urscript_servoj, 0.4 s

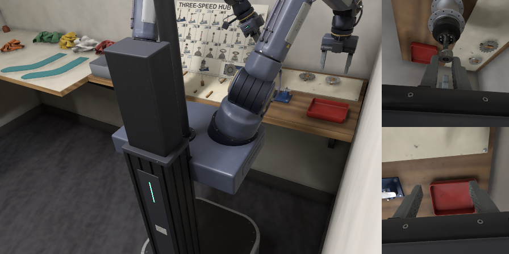R joints -5 27 -28 89 -8 60 -16, 474 -368 980, 0 0 -100, 0 -100 0, 72. L joints -35 31 1 97 6 43 131, 421 -110 1052, 9 -49 -87, 99 17 0, 20. Torso joints 518. Base. Camera -661 -475 1501, 67 46 -58, 51 -86 -9
servoj([-0.0904, 0.4645, -0.4898, 1.5526, -0.1313, 1.0551, -0.2833]) # right
rq_move(88) # right
servoj([-0.6169, 0.5436, 0.0219, 1.6867, 0.1028, 0.7446, 2.2918]) # left
rq_move(209) # left
set_torso([0.518])
set_base([0.000, 0.000, 0.0000])

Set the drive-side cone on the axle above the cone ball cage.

servoj([-0.6201, 0.5561, 0.0219, 1.6819, 0.1032, 0.7357, 2.2938]) # left
rq_move(255) # left
set_base([0.000, 0.000, -0.0001])
